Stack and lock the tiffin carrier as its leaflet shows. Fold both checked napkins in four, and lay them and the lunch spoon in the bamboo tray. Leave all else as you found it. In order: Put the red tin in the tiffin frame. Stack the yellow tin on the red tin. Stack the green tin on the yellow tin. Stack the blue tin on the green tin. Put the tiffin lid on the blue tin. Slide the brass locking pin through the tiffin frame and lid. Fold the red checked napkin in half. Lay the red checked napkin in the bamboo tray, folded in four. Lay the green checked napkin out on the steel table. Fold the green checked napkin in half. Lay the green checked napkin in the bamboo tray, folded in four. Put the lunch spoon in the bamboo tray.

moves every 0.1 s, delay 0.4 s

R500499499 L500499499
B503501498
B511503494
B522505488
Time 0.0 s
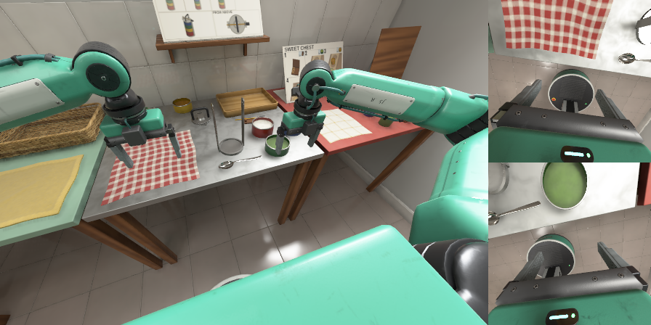C547 R546595353500600499596500530110e634551323 L445580328500600500595500530110e367539280

B533507482
B542509477
B548510474
B552511472
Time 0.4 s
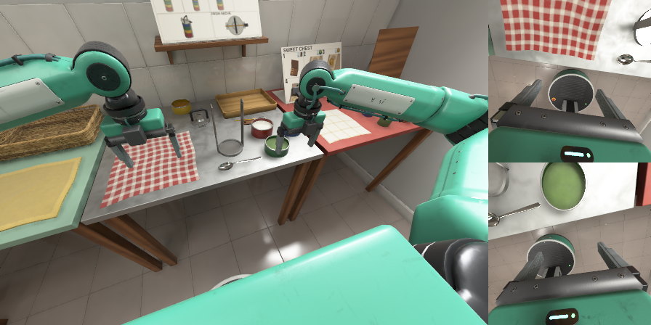C546 R546594353500600499596501530110e633551323 L445580328500600501595500530110e367539279

B555512470
B556512469
B554511470
B548510474
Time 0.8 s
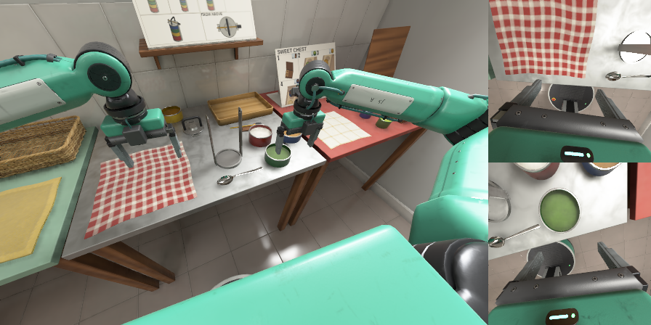C547 R547595353500600499596500530110e634551322 L445580328500600500595500530110e368539276

B541508478
B532507482
B523505487
B512503493
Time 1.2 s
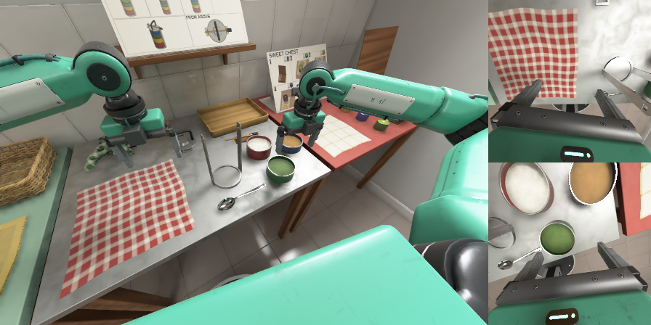C547 R547595352500600499596500530110e634551321 L446580328500600500595500530110e368539275

hold
hold
hold
hold
